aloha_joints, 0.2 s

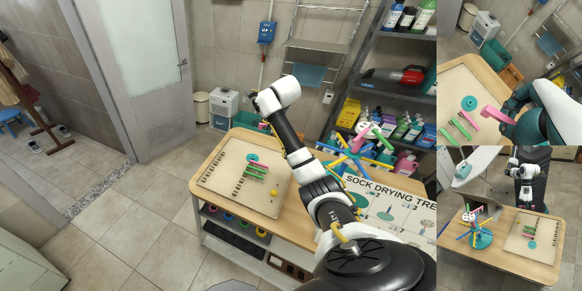R joints 30 42 90 18 -92 36, 507 -540 334, -1 0 -100, 74 -68 -1, 6, tips 15 36 124, 24 57 126, 8 57 125, -10 43 56, -22 42 51. Torso joints 440. Base. Head -30 42. Camera 64 -48 790, 64 -37 -67, -50 -87 0
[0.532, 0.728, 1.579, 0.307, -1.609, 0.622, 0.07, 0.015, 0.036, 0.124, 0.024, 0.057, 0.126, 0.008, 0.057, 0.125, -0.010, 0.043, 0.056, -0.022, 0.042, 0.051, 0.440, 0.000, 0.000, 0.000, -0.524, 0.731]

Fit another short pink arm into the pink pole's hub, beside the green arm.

[0.705, 0.779, 1.412, 0.389, -1.579, 0.426, 0.00, 0.018, 0.060, 0.114, 0.021, 0.043, 0.120, 0.006, 0.045, 0.119, -0.011, 0.044, 0.056, -0.021, 0.041, 0.052, 0.440, 0.000, 0.000, 0.001, -0.524, 0.732]
